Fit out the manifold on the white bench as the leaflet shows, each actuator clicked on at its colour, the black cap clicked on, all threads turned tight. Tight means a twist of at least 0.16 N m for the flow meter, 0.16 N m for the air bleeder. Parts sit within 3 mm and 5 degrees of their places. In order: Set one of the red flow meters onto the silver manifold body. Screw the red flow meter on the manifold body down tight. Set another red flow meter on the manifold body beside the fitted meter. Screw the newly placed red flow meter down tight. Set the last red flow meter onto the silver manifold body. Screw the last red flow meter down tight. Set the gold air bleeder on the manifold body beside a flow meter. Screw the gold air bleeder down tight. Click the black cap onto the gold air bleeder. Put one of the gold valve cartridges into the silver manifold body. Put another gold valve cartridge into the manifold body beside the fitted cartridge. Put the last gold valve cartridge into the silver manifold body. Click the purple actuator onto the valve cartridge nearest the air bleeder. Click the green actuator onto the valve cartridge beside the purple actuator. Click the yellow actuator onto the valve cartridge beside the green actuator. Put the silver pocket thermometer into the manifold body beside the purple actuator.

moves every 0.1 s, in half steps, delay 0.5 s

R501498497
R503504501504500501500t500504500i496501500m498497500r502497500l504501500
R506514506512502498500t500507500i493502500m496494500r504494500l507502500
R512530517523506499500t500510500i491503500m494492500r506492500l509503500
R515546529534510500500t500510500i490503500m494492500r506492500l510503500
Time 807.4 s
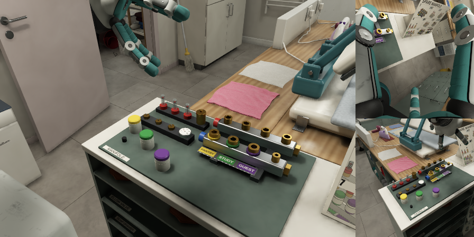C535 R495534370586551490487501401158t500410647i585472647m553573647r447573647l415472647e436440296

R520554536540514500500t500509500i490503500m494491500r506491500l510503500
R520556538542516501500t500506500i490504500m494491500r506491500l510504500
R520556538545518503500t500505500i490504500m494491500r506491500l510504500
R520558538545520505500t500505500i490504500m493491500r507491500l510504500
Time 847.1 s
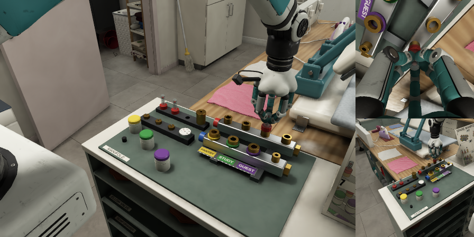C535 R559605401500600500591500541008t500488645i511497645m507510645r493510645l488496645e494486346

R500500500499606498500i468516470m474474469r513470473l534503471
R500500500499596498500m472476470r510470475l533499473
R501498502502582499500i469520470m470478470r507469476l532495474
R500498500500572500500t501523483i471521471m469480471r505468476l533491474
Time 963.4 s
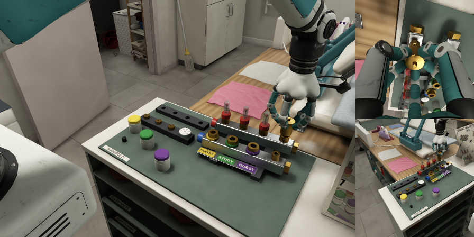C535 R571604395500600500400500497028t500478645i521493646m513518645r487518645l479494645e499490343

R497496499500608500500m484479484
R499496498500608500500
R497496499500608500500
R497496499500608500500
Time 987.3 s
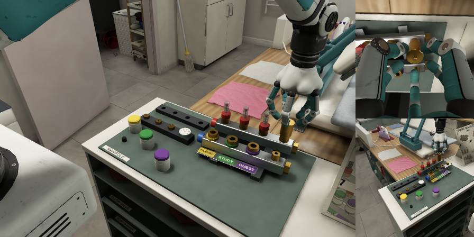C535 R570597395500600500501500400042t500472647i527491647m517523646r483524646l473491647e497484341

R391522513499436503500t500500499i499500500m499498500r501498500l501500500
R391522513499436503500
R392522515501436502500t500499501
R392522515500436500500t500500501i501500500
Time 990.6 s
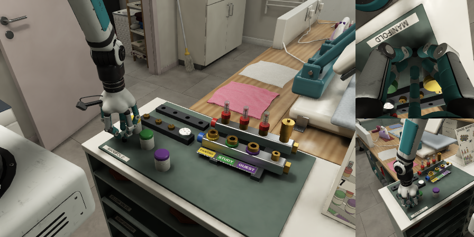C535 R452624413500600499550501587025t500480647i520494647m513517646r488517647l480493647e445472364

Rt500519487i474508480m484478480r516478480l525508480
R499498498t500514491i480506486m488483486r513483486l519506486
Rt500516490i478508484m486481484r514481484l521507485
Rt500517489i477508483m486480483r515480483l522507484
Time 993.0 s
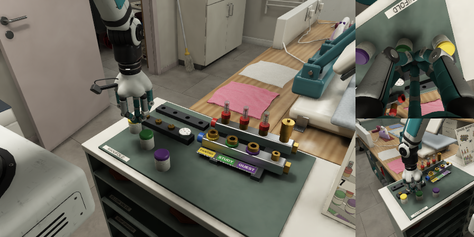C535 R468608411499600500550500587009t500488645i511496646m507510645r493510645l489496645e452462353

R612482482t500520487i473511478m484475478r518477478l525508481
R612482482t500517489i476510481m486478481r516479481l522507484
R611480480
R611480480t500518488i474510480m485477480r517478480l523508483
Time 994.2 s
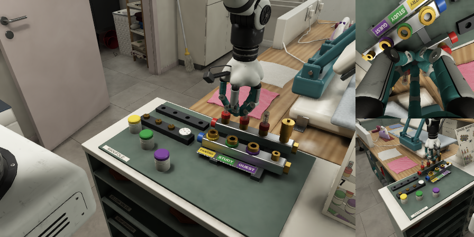C535 R543596399499600500549500587009t500488645i512496646m507510645r493510645l488496645e486473343

R528494495t500521486i472512477m483475477r519476477l526509480
R510496497
hold
Rt500520486
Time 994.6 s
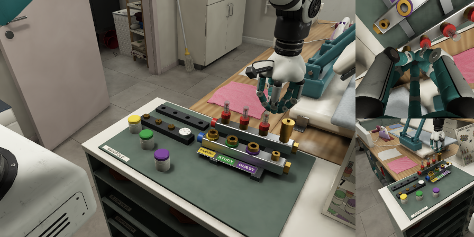C535 R565593396499600500549500587009t500488645i512496646m507510645r493510645l488496645e495482341

hold
hold
hold
R496498499
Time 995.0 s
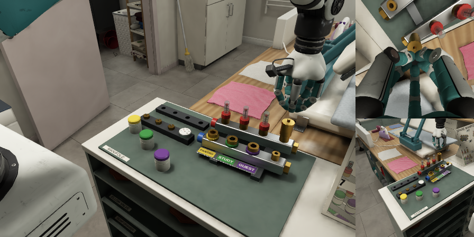C535 R571592395499600500549500587009t500488645i512496646m507510645r493510645l489496645e497484341

hold
hold
R497498499
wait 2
R499514498
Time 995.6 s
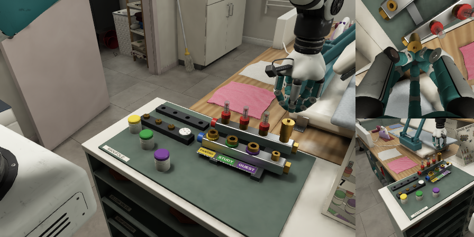C535 R571592395500600500549500587009t500488645i512496646m507510645r493510645l489497645e497484341

R499528496
R499530496
R497520497
R497514499
R497512499
hold
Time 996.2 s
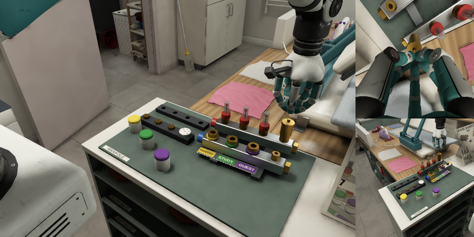C535 R571594395500600500549500587009t500488645i512497646m507510645r493510645l489497645e497485341

hold
hold
R499506498i471511476l525508481
R499514498
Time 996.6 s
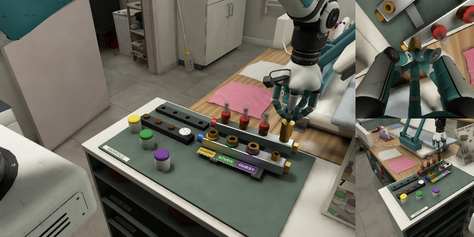C535 R571599395500600500549500587009t500488645i512497646m507510645r493510645l489496645e498488342

R497518499
R497520499t500522485i470512474m482473475r520475475l527509479
R497520499t500524483i467513470m480471471r522473471l530510476
Rt500524482i467511471m480472471r520472471l532510471
R497510499
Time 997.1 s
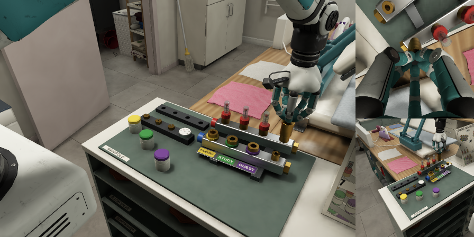C535 R571601395500600500549500587009t500488645i512496645m507510645r493510645l489496645e499488342

R497502499
R497496499t500525482i467512470m480471471r521472471l533511471
R497490499t500525481i466512469m480471470r521471470l533511470
R497490499
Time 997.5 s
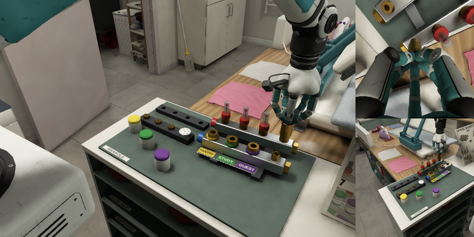C535 R571601395500600500550500587008t500488645i511496645m507510645r493510645l489496645e499489342

R497488499
hold
hold
Rt500513492i481507487m489483487r512484487l519506487
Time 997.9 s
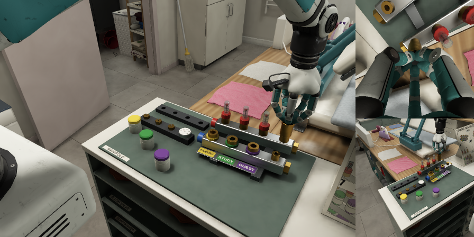C535 R571601395500600500549500587008t500488645i511496645m507510645r493510645l489496645e499488342

R498490501t500500499i499500500m500499500r500499500l501500500
Rt500499500i501500500m500501500r500501500l499500500
hold
Rt500501499i500500499m500500499r500500499
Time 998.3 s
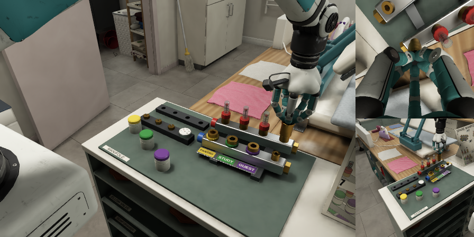C535 R571601395499600500549500587008t500488645i511496645m507510645r493510645l489496645e499488342

Rt500500499i500500499m501501499r500500499l500500499
Rt500497499i503499499m502502500r498502499l498499499
Ri502499500l497499499
hold
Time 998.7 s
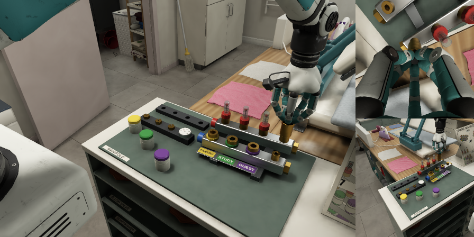C535 R571600395500600500549500587013t500486646i514495646m507512646r492511646l486495646e498488342

R499500496t500499501i502500501r499502501
Rt500499501m502502500r499502501l498499501
Rt500498502i503500501m502502501
R497500499t500498501r499502501l498499502
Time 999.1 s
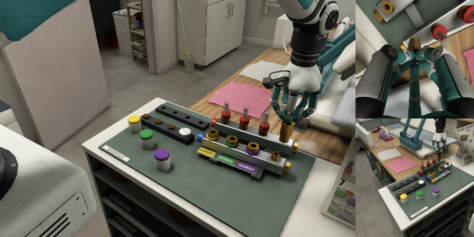C535 R571600395500600500549500587015t500484645i514495645m508513645r491512645l486495645e498488342

R497502499
R497488499
R496462499
R482442503500496500500t500497500i504499500m502503500r498503500l497499500
R461438510500492500500t500496500m503504500r497504500l496499500
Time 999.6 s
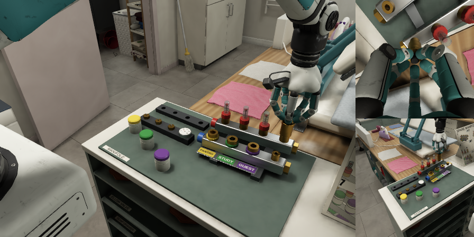C535 R571600395500600500549500587021t500481646i517494646m510515646r489514646l483494646e499488342

R434456518500484500500i504499500m503503500
R412490525500476500500
R400518529500474500500
R398528530500472500500
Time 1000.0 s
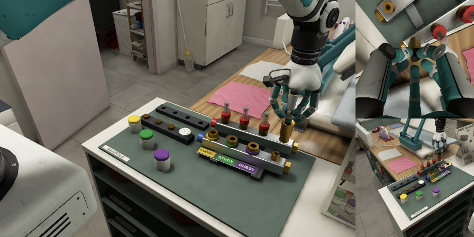C535 R570595395500600500549500587022t500481647i518494647m511516646r489515646l481494647e497484341

R398530530500472500500
R398530530500472500500
R398530530501472502500
R399530532501472502500
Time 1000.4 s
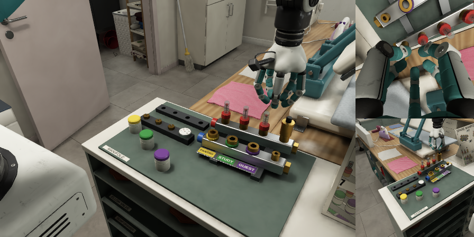C535 R558589399500600500539500592031t500477647i522493647m514519646r486519646l478493647e490476342

R398532530500472500500
R400532529500472500500
R400530529501472502500
R400530529501472502500
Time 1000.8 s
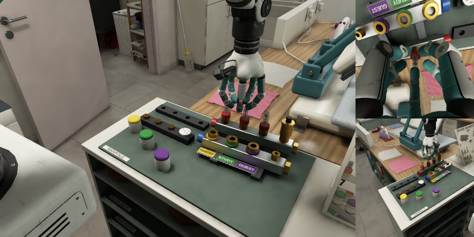C535 R536596406501600500520500598031t500477647i522493647m514519646r486519646l478493647e481471346

R406530527501472502500
R415526522500472500500
R436520516502476499500
R463510509503480501500
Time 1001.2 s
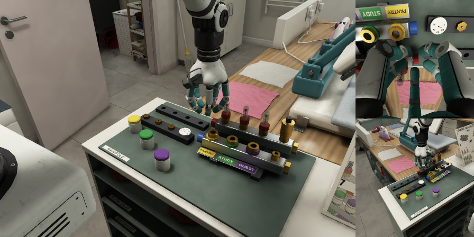C535 R512604414501600500496500600031t500477647i522493647m514519646r486519646l478493647e470470353

R486502502501488502500
R497498499
hold
hold
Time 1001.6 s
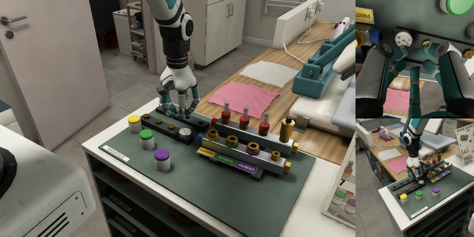C535 R493610420501600499476501597031t500477647i522493647m514519646r486519646l478493647e463471358

hold
hold
R503498497
hold
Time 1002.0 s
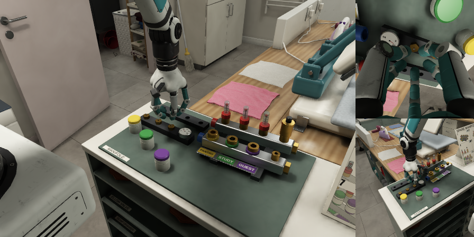C535 R489611421500600500469500595031t500477647i523493647m514519646r486519646l478493647e462472359

hold
R501498496
hold
R501502497
R501518497
R501536497
R501546497
R500546500t500502500i498500500m499499500r500499500l502501500
R499536498t500505500i495501500m497496500r503496500l505502500
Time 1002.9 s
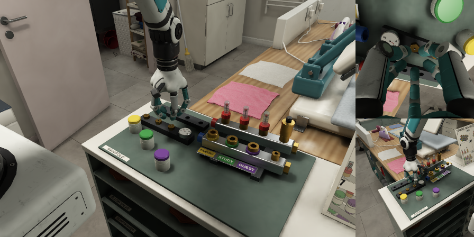C535 R490611420500600500469500595031t500477647i523493647m514519646r486519646l478493647e462472359

R499524498t500505500r505494500l505502500
R501510497t500505500i495502500m497496500r503497500l506502500
Rt500505500i495502500m497496500r503496500l506502500
Rt500501500i495502500m497496500r502496500
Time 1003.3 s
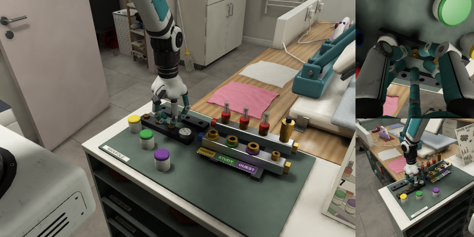C535 R490619421500600500469500595031t500477647i522493647m514519646r486519646l478493647e464478363

Rt500506497i492502496m495494496r505493496l509503495
Rt500515490i480506486m487483486r512482486l522507485
Rt500521486i473509478m483477479r517477479l529509477
Rt500519488i476508482m486481483r514480483l526508481
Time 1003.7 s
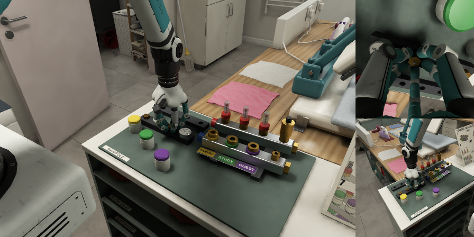C535 R490624421500600500469500595021t500482647i518494647m511515647r490515646l482495647e465480364

Rt500519488i476508482m485480483r515479482l528507480
R501494496t500522486i473509479m484478480r516476479l531507477
R501474496t500522485r517476478l531507476
R503452495
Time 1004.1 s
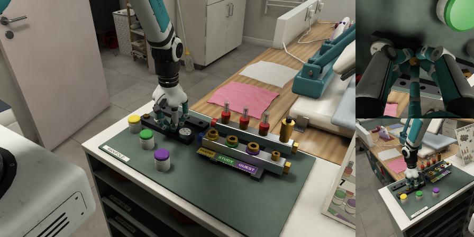C535 R490624421500600500469500595016t500483647i515495646m509513646r491513646l484495647e465480364

R510434491500498500500
R522426483
R544430472500498500500i472509478m483477479r517475478l532506475
R562444458500496500500t500523485
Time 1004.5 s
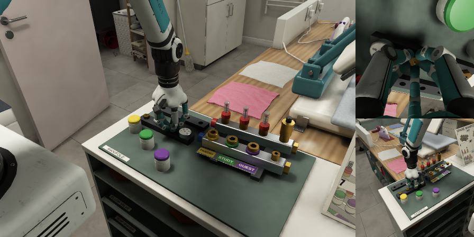C535 R490623421500600500469500595015t500484646i514495645m509512645r491513645l485496646e464479363

R576464449
R585480442500496500500l533506475
R590490440498496501500
R590494439498496501500
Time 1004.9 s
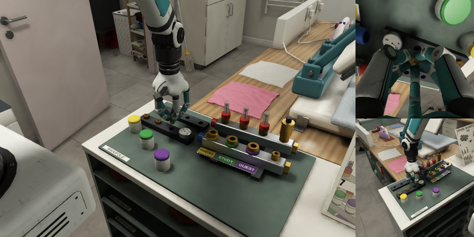C535 R493609418500600500468500595015t500484646i514495645m509512645r492513645l485496646e464469356

R590496439
R590496439500498500500
R590494439500496500500
R587494442499496498500t500522485i472508479m483478480r516475478l533505475
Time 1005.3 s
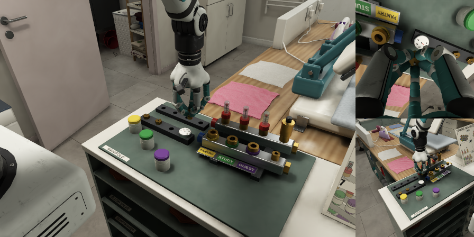C535 R510603408500600500465500594015t500484646i514495645m509512645r492513645l485496646e472466348

R578494447499496498500
R566496456
R541496470499498498500
R520498483499498498500
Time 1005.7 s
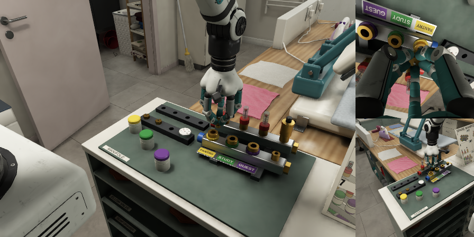C535 R529602395499600500463500593015t500484646i514495645m509512645r492513645l485496646e481468342

R506496494t500523484i472509478l533505474
hold
hold
hold
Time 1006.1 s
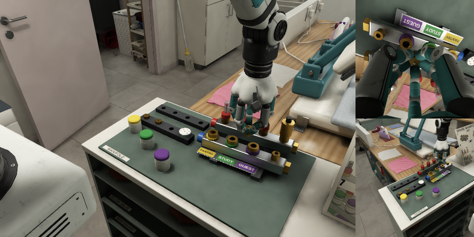C535 R545602385499600500461500592015t500484646i514495645m509512645r491512645l485496646e487470338

Ri471508478r517474477l534504473
hold
R497498499
hold
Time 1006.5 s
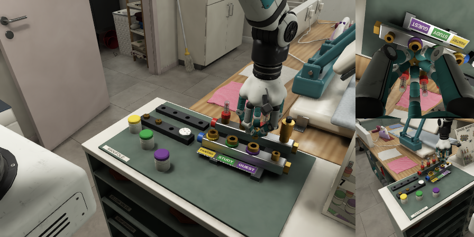C535 R546601384500600500460500592015t500484646i514495645m509512645r491512645l485496646e487470337

hold
hold
R499514498
R499530498
R497532499
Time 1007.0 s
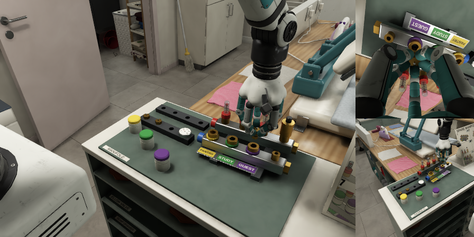C535 R546602384500600500460500592015t500484646i514495645m509512645r491512645l485495646e487470337

R498522501
R499514498
R499512496
hold
hold
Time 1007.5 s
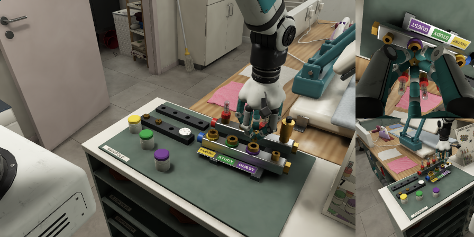C535 R546606384500600499460500592015t500484646i514495645m509512645r491512645l485495646e489472339

hold
R497506499t499524484i471507478r517475477l535504472
R499516498
R499518498
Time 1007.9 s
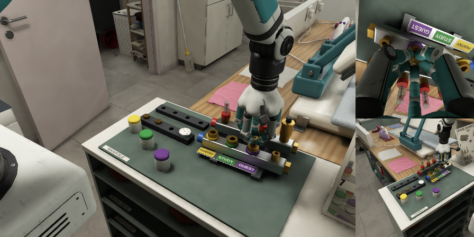C535 R546609384500600500460500592015t500484646i514495645m509512645r491512645l485495646e490474339

R499512498t500519488i477506484m488483486r513480484l527505480
R499504498t500507497i492502496m495494497r505493496l510501495
R497502499t500499500i499500500m499500500r499500500l500500501
Ri501500500m500501500l499500500
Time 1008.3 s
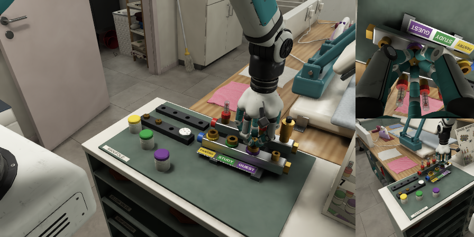C535 R546611384500600500460500592014t500484646i514495645m509512645r491512645l485495646e490475340

Rt500499499r500500499
Ri500500499m500501499r500501499l500500499
Rt500498499i502499499m502502499r499502499l498499499
Rt500497500i503499499m502504500r498503500l497498499
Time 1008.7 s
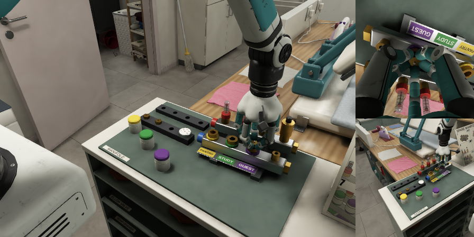C535 R546612384500600500460500592017t500483646i515495646m509513646r491513646l484495647e491476340

Rt500497500m503504500
Rm501502500l498499500
Ri502499501m501501501r499502501l498499501
Rt500500501i502499502m501501502r499502501
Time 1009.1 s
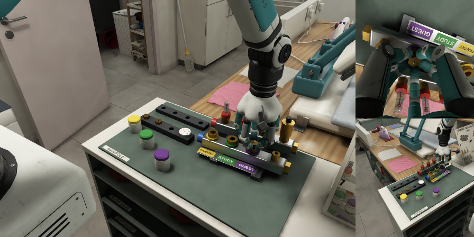C535 R546613384500600500460500592020t500481646i517494646m510513645r490514645l482495646e491476340

Rt500499501m501502502
Ri502500501
R499494498i501500500r499501501
R499478498
R496460499i501500500m501501500l499500500
